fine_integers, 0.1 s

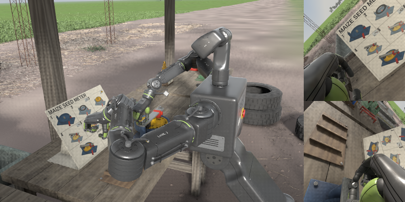R 432 -109 100, 3 8 -100, 29 95 8, 7, tips 17 28 106, 19 58 108, 7 43 74, -10 40 66, -21 39 60. L 454 251 201, 26 1 -96, -96 9 -26, 15, tips 17 -26 106, 17 -69 108, 6 -43 74, -10 -40 66, -22 -39 60. Base. Camera -180 1049 714, 40 -85 -35, -91 -42 -2
43219,-10893,10015,4629,30867,1275,715,1707,2837,10586,1865,5781,10826,666,4323,7382,-968,4005,6574,-2088,3944,5970,45386,25090,20138,-19697,21613,-2480,1526,1748,-2577,10641,1711,-6868,10808,631,-4338,7419,-998,-4000,6606,-2157,-3858,5979,0,0,0

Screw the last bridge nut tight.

43190,-10968,10015,4631,30870,1277,0,1913,4357,9988,2113,4591,10012,666,4323,7133,-968,4055,6324,-2088,3944,5770,45376,25074,20148,-19701,21617,-2491,1534,1741,-2571,10642,1709,-6871,10803,633,-4308,7402,-1008,-4072,6513,-2120,-3897,5943,-6,-2,-3
